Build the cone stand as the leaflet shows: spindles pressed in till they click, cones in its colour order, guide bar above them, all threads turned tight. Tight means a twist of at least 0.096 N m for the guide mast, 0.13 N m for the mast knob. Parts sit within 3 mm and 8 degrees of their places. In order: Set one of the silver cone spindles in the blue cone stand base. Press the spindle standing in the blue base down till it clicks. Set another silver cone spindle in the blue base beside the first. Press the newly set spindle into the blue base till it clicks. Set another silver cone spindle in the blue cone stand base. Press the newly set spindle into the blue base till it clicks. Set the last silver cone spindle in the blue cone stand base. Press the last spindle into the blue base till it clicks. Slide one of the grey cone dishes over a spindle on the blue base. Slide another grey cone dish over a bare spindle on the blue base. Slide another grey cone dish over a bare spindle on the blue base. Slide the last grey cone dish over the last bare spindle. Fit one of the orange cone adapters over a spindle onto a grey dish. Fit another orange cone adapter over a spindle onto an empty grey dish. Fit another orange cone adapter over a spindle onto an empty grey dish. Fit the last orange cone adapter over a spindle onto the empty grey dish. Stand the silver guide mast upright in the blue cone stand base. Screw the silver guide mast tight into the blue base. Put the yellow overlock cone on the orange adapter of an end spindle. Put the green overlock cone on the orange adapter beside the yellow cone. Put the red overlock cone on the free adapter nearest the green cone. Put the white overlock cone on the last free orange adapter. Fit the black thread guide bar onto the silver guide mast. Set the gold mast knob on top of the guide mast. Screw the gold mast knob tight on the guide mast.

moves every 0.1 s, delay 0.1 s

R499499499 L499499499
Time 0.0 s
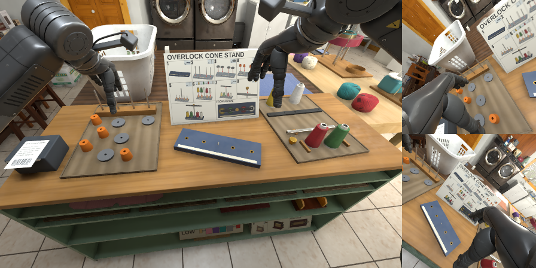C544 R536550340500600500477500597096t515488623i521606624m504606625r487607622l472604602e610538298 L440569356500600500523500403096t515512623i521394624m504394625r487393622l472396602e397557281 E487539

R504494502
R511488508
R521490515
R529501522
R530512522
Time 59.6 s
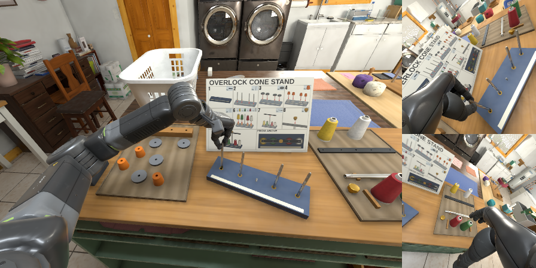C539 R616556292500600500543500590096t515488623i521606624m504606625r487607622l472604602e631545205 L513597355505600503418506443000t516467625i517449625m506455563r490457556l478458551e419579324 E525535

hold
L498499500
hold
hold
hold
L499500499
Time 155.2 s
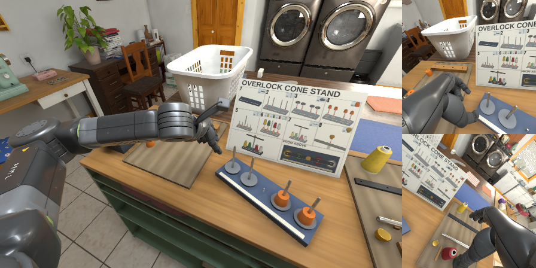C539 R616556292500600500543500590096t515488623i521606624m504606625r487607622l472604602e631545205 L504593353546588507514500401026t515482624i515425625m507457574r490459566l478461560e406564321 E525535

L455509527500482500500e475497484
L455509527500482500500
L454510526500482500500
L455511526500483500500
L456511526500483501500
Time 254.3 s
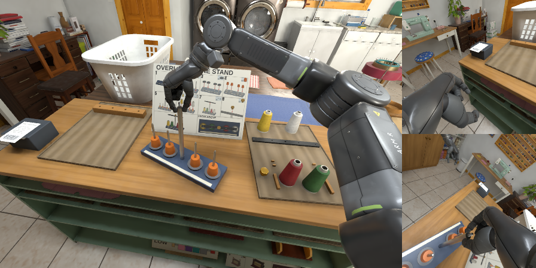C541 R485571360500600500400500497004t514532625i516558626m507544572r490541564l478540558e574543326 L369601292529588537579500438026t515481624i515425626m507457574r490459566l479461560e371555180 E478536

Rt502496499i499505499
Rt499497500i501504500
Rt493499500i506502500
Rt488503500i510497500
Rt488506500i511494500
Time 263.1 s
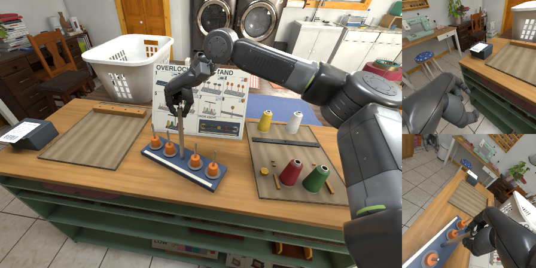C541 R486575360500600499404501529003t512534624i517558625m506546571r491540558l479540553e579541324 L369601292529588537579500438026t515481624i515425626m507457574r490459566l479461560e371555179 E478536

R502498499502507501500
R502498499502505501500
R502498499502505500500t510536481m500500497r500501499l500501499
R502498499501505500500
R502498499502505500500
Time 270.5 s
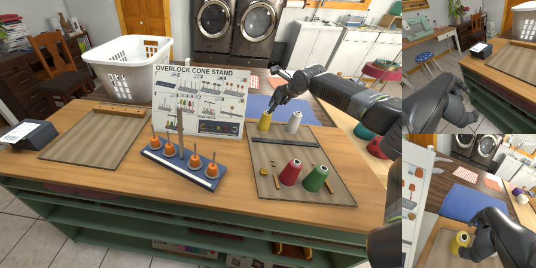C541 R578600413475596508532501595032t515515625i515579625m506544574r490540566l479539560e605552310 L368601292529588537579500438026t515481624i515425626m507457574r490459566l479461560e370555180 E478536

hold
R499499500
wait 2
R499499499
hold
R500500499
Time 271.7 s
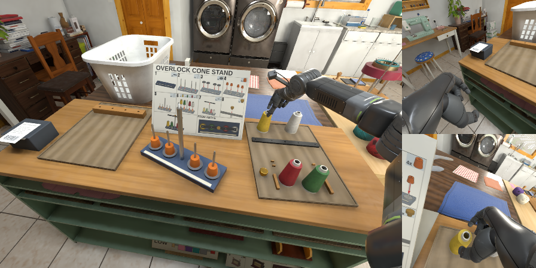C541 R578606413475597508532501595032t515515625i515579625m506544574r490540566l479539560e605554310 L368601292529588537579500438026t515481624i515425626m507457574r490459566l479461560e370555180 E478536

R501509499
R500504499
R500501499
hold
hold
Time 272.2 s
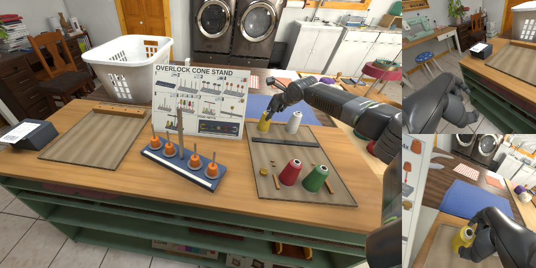C541 R578610413475597508532501595032t515515625i515579625m506544574r490540566l479539560e605555310 L368601292529588537579500438026t515481624i515425626m507457574r490459566l479461560e370555180 E478536

Rt500503500i500497500
Rt500505500i500495500
Rt500505500i500495500
Rt500505500i500495500
Rt500504500i500495500
Rt500504500i500495500
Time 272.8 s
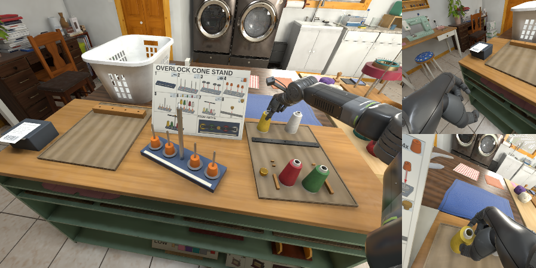C541 R578610413475597508532501595023t515521625i515573626m506544574r490540566l479539560e605555310 L368601292529588537579500438026t515481624i515425626m507457574r490459566l479461560e370555180 E478536

Rt500501500i500498500
Rt501506499i501494499m500500499r500500499l500500499
Rt501510498i501490498m500500497r500500497l500500497
Rt501511497i501489497
R500497499t501512497i501487497m500500497r500500497l501500497
R500484499m500500497r500500497
R498469499m500500497l501501498
R493456496501499500500m500500497r500500497l500500498
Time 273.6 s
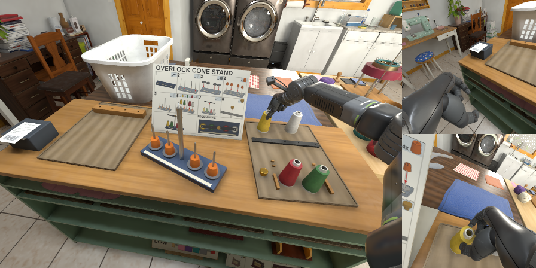C541 R578606413475597508532501595021t515522624i515572625m507544570r491540561l479539556e605553310 L368601292529588537579500438026t515481624i515425626m507457574r490459566l479461560e370555179 E478536

R486450491e504483495
R478450485500498500500i502488498m500500497r500500497l500500498
R472455480
R466462477499498500500m500500497r499501498l500501498
R461467475500498500500
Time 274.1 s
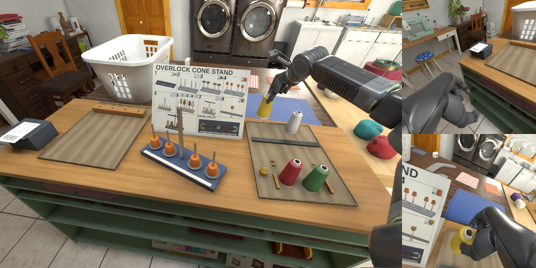C541 R570585408475597508530500596021t515522624i515572625m507544566r491540558l479540553e607547308 L368601292529588537579500438026t515481624i515425626m507457574r490459566l479461560e370555179 E478536

R457473475500497500500
R455478475m500501498r500502499l500501499e494489503
R453482475499498500500e491487505
R451484475499497500500
R451488477
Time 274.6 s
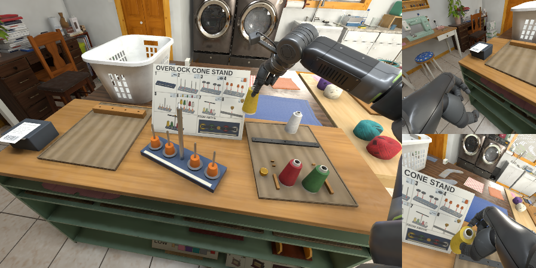C541 R545571393475597507526500597021t515522624i515572625m507545562r490542556l478541551e603541310 L368601292529588537579500438026t515481624i515425626m507457574r490459566l479461560e370555180 E478536

R449489479500498500500
R449492481500498500500
R448493482500497500500e474486514
R447496484499497501500
R446497485499497501500
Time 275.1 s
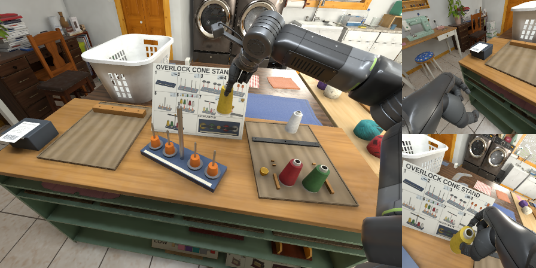C541 R519567383475597506522500598021t515522624i515572625m507545562r490542556l478541551e591535317 L369601292529588537579500438026t515481624i515425626m507457574r490459566l479461560e370555179 E478536

R447499487500498500500
R447499489500498500500e460490514
R446501491500498500500e457491513
R446502493500498501500e456494511
R446504495500498501500e454496509
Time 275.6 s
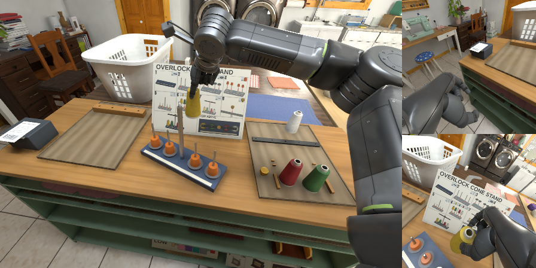C541 R490567377475597504518501598021t515522624i515572625m507545562r490542556l478541551e570531325 L369601292529588537579500438026t515481624i515425626m507457574r490459566l479461560e371555179 E478536

R447506496500498500500
R449506497
R452509498501499501500
R463511499501499501500
R474510499
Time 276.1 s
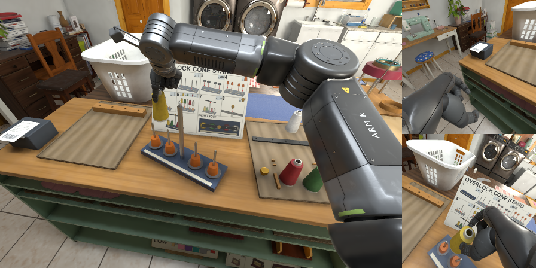C541 R465570376475597503515501599021t515522624i515572625m507545562r490542556l478541551e550531327 L369601292529588537579500438026t515481624i515425626m507457574r490459566l479461560e371555179 E478536

R487506499
hold
hold
hold
hold
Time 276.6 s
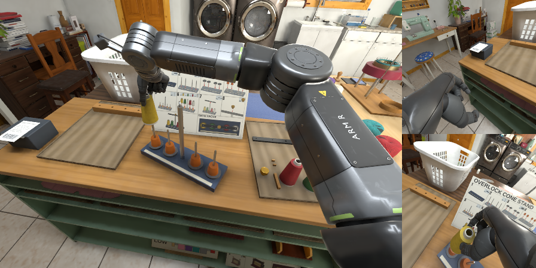C541 R458573376474597504515500599021t515522624i515572625m507545562r490542556l478541551e543533327 L369601292529588537579500438026t515481624i515425626m507457574r490459566l479461560e371555179 E478536

hold
R502499500
R503499500
hold
hold
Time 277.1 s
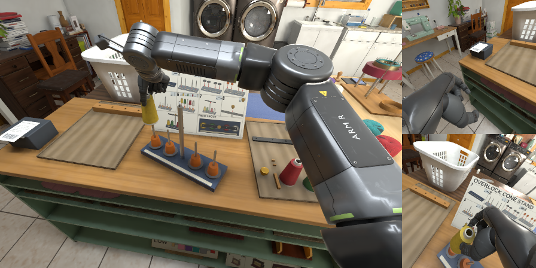C541 R458573376474597504515500599021t515522624i515572625m507545562r490542556l478541551e544533327 L369601292529588537579500438026t515481624i515425626m507457574r490459566l479461560e371555179 E478536

hold
R502511500e499503501
R503525501e501510503
R503534501e500514504
R502536500e499516504
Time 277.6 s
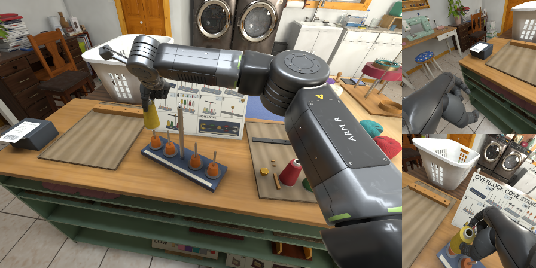C541 R459583377475597504515500599021t515522624i515572625m507545562r490542556l478541551e544537328 L369601292529588537579500438026t515481624i515425626m507457574r490459566l479461560e371555180 E478536

R501532499
R502531499
R501526499
R501524499
R501520499
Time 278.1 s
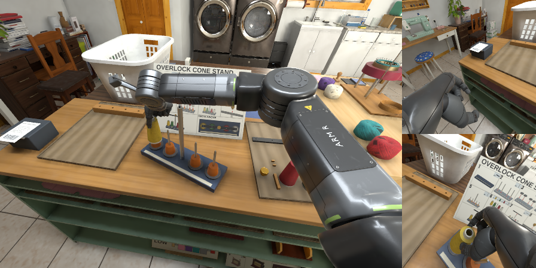C541 R458598377474597504515500599021t515522624i515572625m507545562r490542556l478541551e544543329 L369601292529588537579500438026t515481624i515425626m507457574r490459566l479461560e371555179 E478536

R501516500
R501509500
hold
R502500499
hold
Rt500509499i501491498r500501500
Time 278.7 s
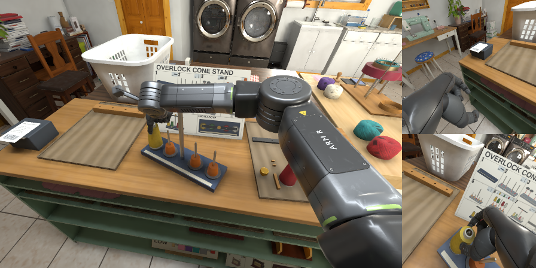C541 R458603377474597504515500599023t515521624i515573626m507545562r490542556l478541551e544547330 L369601292529588537579500438026t515481624i515425626m507457574r490459566l479461560e371555180 E478536

Rt500503500i500497500
Rt500499500i500501500r500499500
Rt500499500i500501500r500499500
Rt500498500i500502500
Rt500498500i500502500
Rt500494500i500505500m500499502r500500501l500499501
Rt500495500m500499506r500498503l501498503
Rr500499506l501498505
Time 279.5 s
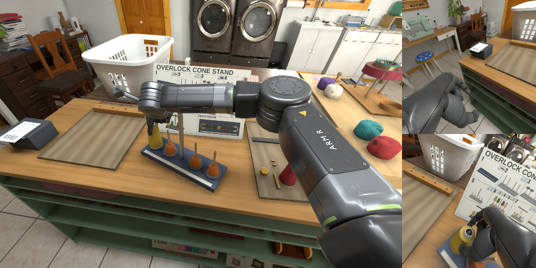C541 R458604377474597504515500599031t515516624i515578625m507544565r490541558l478540552e544547330 L369601292529588537579500438026t515481624i515425626m507457574r490459566l479461560e371555179 E478536

Rm500500506
Rm500500506r500500503
Rm500500505r500500502l500500502
R501496500r500500502e500494499
R502483500500499500500r500500502l500500502
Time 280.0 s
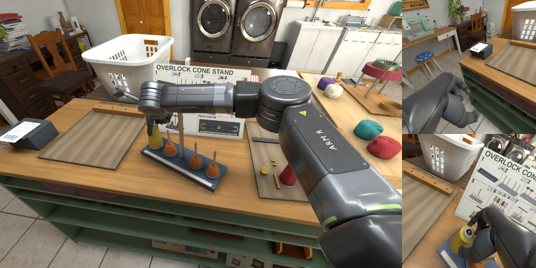C541 R458603377474597504515500599032t515515624i515579625m507544573r490540563l479539557e544547330 L369601292529588537579500438026t515481624i515425626m507457574r490459566l479461560e371555179 E478536

R503469499500498500500m500500501r500500502l500500502
R508456499500496500500r500500502
R513450500500495500500
R522450501500494500500e523476496
R528454501500493500500
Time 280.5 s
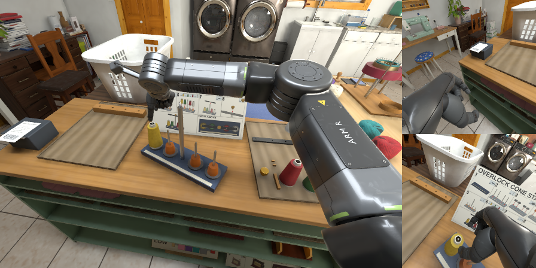C541 R463582377474597502508500600032t515515624i515579625m507544574r490540566l479539559e551537328 L369601292529588537579500438026t515481624i515425626m507457574r490459566l479461560e371555179 E478536

R536459502500493500500
R543466501500493500500
R548474500499493500500
R551480500499492500500e546497489
R553485499500491500500
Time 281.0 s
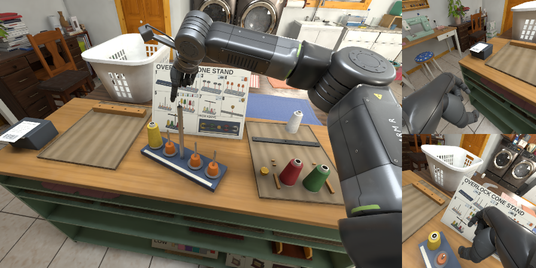C541 R485566377474597498494500600032t515515624i515579625m507544574r490540566l479539559e572532324 L369601292529588537579500438026t515481624i515425626m507457574r490459566l479461560e371555179 E478536

R555490497500491500500
R555495496500492500500
R555499495500492500500
R555502493499491500500
R553504491499491500500e541512474
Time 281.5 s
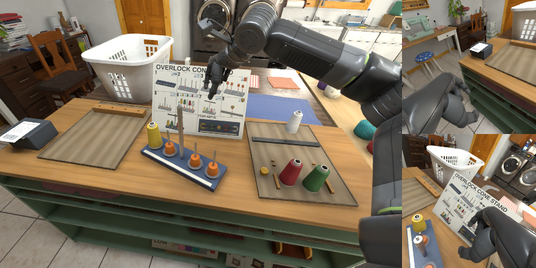C541 R513564375475597495479500598032t515515624i515579625m507544574r490540566l479539559e597538315 L369601292529588537579500438026t515481624i515425626m507457574r490459566l479461560e370555179 E478536

R552506489500491500500
R553508487500491500500
R552510486499491500500
R550511485499491500500
R549513483500491500500
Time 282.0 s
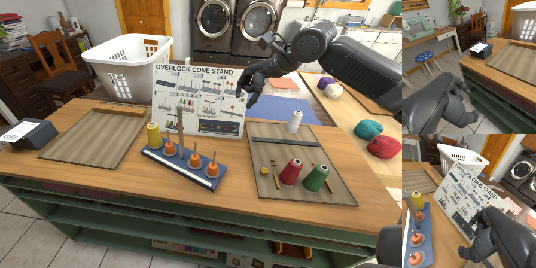C541 R540569368476597490463500593032t515515624i515579625m507544574r490540566l479539559e615547299 L369601292529588537579500438026t515481624i515425626m507457574r490459566l479461560e370555179 E478536

R548514482500491500500
R548515481500491500500
R547517479499491499500
R546518478500492499500
R544518477500492500500
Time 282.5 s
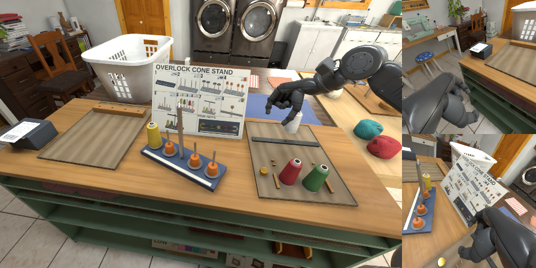C541 R562576359478597487451500587032t515515624i515579625m507544574r490540566l479539559e625553284 L368601292529588537579500438026t515481624i515425626m507457574r490459566l479461560e370555180 E478536

R544519476499492500500
R543520475499492500500e511512466
R541521475500493500500e509513467
R540522474500494500500e507512468
R538522475500494499500e505510471
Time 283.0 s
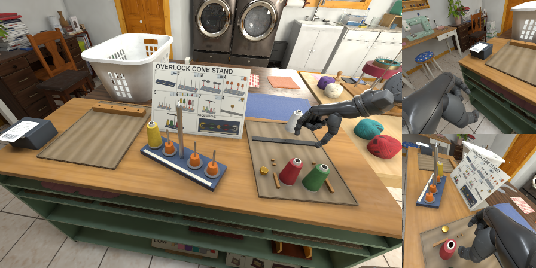C541 R587588344479597485439499579032t515515624i515579625m507544574r490540566l479539559e632560262 L369600292529588537579500438026t515481624i515425626m507457574r490459566l479461560e370555179 E478536

R534522477499495499500e502509475 Le500499500
R527521482499496500500
R518517487500497500500
R509511493
hold
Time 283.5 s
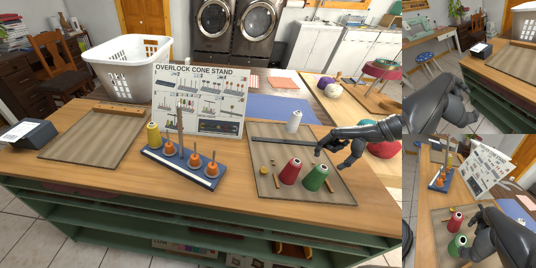C541 R600598335481597483434500575032t515515624i515579625m507544574r490540566l479539559e632564252 L368601292529588537579500438026t515481624i515425626m507457574r490459566l479461560e370555180 E478536

hold
hold
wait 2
R498500502
hold
hold
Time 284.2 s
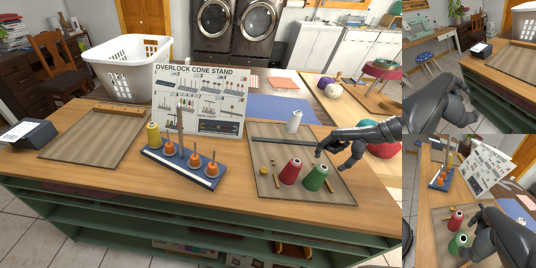C541 R599598336481597483434500575032t515515624i515579625m507544574r490540566l479539559e632564252 L368601292529588537579500438026t515481624i515425626m507457574r490459566l479461560e370555180 E478536

hold
R500508501
R500516501
R500520500
R500518501
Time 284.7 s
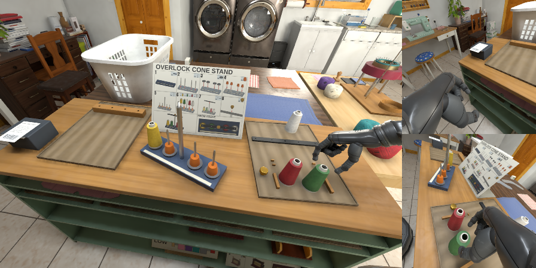C541 R599604336481597483434500575032t515515624i515579625m507544574r490540566l479539559e632564252 L368601292529588537579500438026t515481624i515425626m507457574r490459566l479461560e370555180 E478536

R499515501
R499512500
R499506500
hold
hold
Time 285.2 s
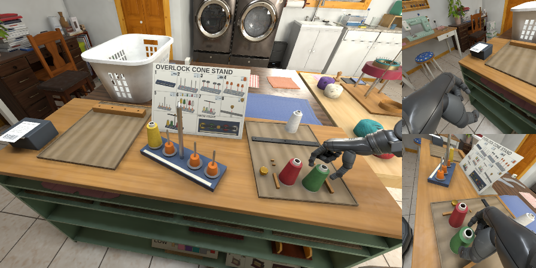C541 R599609336481597483434500575032t515515624i515579625m507544574r490540566l479539559e632564251 L368601292529588537579500438026t515481624i515425626m507457574r490459566l479461560e370555180 E478536

Rt500503500i500497500
Rt500505500i500495500
Rt500505500i500495500
Rt500504500i500495500
Rt500504500i500495500
Rt500504500i500498500
Rt500502499i500497499
Rt500506499i500493499m500500498r500500499l500500499
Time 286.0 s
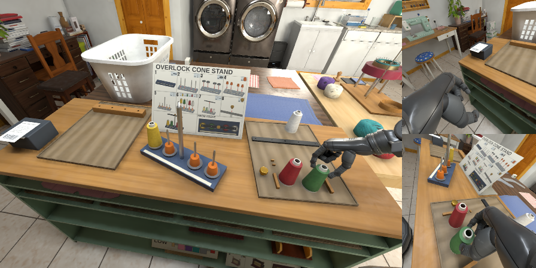C541 R599609336481597483434500575023t515520624i515573626m507544574r490540566l479539559e632564251 L368601292529588537579500438026t515481624i515425626m507457574r490459566l479461560e370555180 E478536

Rt500510498i501488498m500500497r500500497l501500497
Rt500511498m500500497
R500498501t501512498i502488497m500500497r500500497l501501497
R500488501m500500497r500500497
R499475501m500500497l500500498e500500502
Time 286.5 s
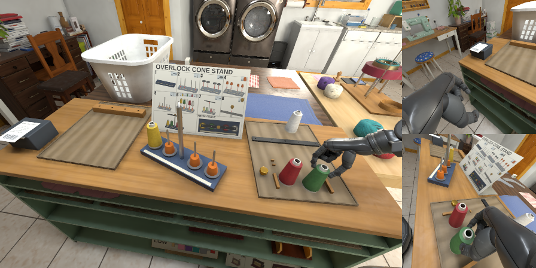C541 R600607336481597483434500575022t515521624i516571625m507544570r491540562l479540555e632564251 L368601292529588537579500438026t515481624i515425626m507457574r490459566l479461560e370555180 E478536

R498462500i501489498m500500497r499500497l500500498e500500505
R498453501499499500500e500498509
R497448501t501513498m500500497r500501497l500501498e500495513
R493448503e500493517
R480455506500497500500t501512498m500500497r500501498l500501498e499492521
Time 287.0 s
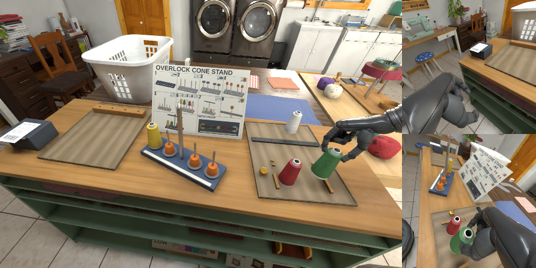C541 R598584336481597483433500574021t515521624i515571626m507544565r490541558l479540552e632563256 L368601292529588537579500438026t515481624i515425626m507457574r490459566l479461560e370555180 E478536

R466463510500495500500e497491528
R457468512499494500500e495489533
R455471512499494500500i501488497m500501499r500501499l500501500e493488534
R454473512500493500500
R453474512500493500500
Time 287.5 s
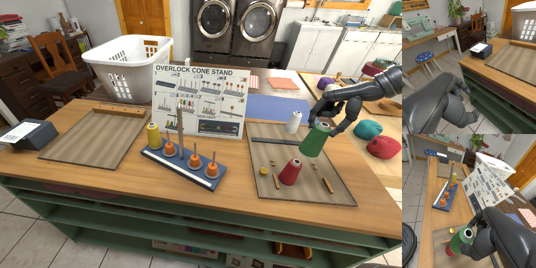C541 R578568342483597480426501567022t515521624i515571625m507545563r490542556l478542551e629557273 L368601292529588537579500438026t515481624i515425626m507457574r490459566l479461560e370555180 E478536

R453476513500493500500
R452477513500492501500
R452478513500492501500
R452478512500492500500
R452478512500492500500
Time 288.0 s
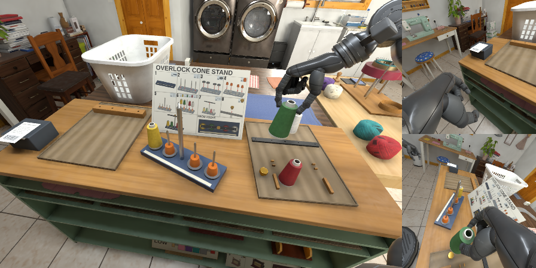C541 R553556348486597478417501556022t515521624i515571625m507545563r490542556l478542551e620548293 L368601292529588537579500438026t515481624i515425626m507457574r490459566l479461560e370555180 E478536

R451479512500491500500
R451480513501491501500
R451481513501492501500e466481531
R451482513500492500500e463478528
R451482512500492500500e459481528
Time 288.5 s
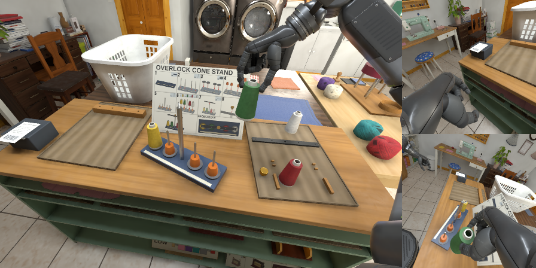C541 R528546354489596476409501542022t515521624i515571625m507545563r490542556l478542551e602538310 L368601292529588537579500438026t515481624i515425626m507457574r490459566l479461560e370555179 E478536

R451483512500492500500e456484526
R451484512501492501500e455485523
R451486512501492501500e452485520
R451488512500492500500e447484517
R450491512500493500500e445487514
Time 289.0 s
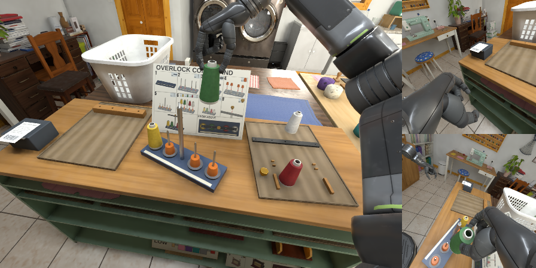C541 R502538361493596474404501528022t515521624i515571625m507545563r490542556l478542551e577530322 L369601292529588537579500438026t515481624i515425626m507457574r490459566l479461560e370555179 E478536

R449492512501493500500e443488509
R449498512501494501500
R451506512500494500500
R460521510500494500500
R472534507501495501500
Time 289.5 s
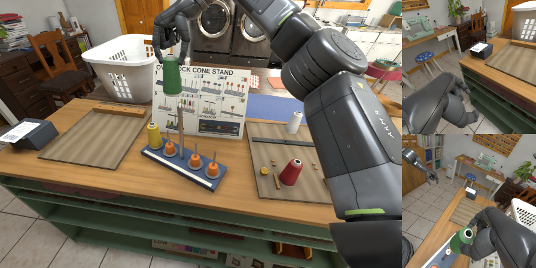C541 R476541367497596473401501516022t515521624i515571625m507545563r490542556l478542551e547527325 L369601292529588537579500438026t515481624i515425626m507457574r490459566l479461560e371555179 E478536

R488545504501498501500
R498549501e518527508
R503549500e520524507
R502546499
R501537499
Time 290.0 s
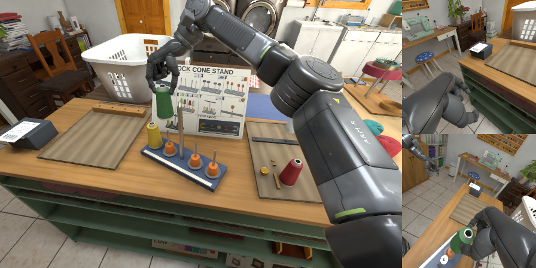C541 R473566369497597474401500514022t515521624i515571625m507545563r490542556l478542551e553540329 L369601292529588537579500438026t515481624i515425626m507457574r490459566l479461560e371555179 E478536

R501529499
R501514500
R501504499
hold
hold
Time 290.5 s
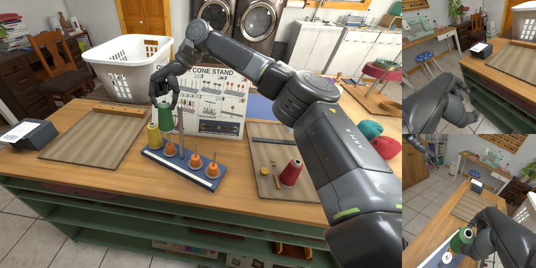C541 R473574368496597474401500514022t515521624i515571625m507545563r490542556l478542551e555545330 L369601292529588537579500438026t515481624i515425626m507457574r490459566l479461560e371555179 E478536

hold
hold
R503499499
R503498498
R503498498
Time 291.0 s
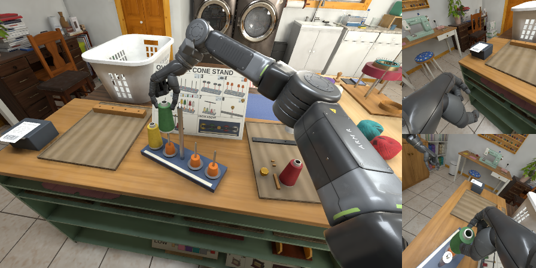C541 R473574368496596474401500514022t515521624i515571625m507545563r490542556l478542551e555545330 L369601292529588537579500438026t515481624i515425626m507457574r490459566l479461560e371555179 E478536

R502498499
hold
hold
R502512499
R502525499
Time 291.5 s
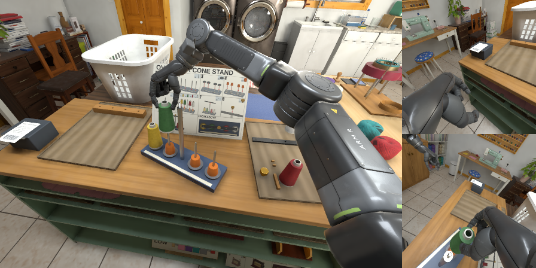C541 R473575368496597474401500514022t515521624i515571625m507545563r490542556l478542551e556546330 L369601292529588537579500438026t515481624i515425626m507457574r490459566l479461560e371555179 E478536

R502534500e504515502
R502534500e505514501
R502533499
R501529499500500500500
R501526499
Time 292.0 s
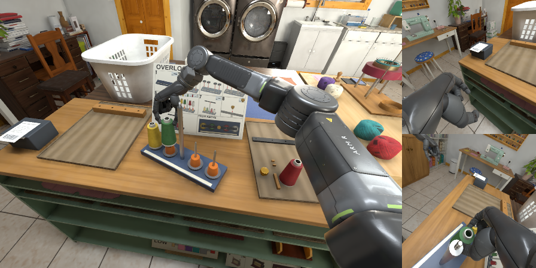C541 R474593368497596474401500514022t515521624i515571625m507545563r490542556l478542551e558554330 L369601292529588537579500438026t515481624i515425626m507457574r490459566l479461560e371555179 E478536

R501524499
R502520500
R502516500
R501508500
hold
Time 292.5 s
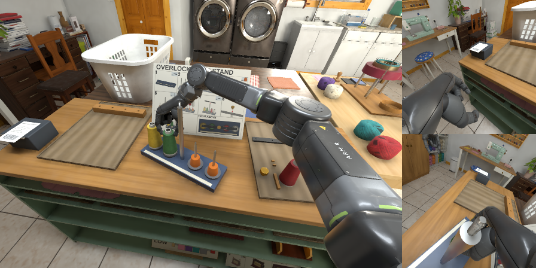C541 R474603368496596474401500514022t515521624i515571625m507545563r490542556l478542551e558559330 L369601292529588537579500438026t515481624i515425626m507457574r490459566l479461560e371555179 E478536

R501500499
hold
Rt500509498i501491498r500501500
Rt500503500i500497500
Rt500499500i500501500r500499500
Rt500499500i500501500r500499500
Rt500498500i500502500
Rt500498500i500502500
Rt500495500i500506500m500500502r500500501l500499501
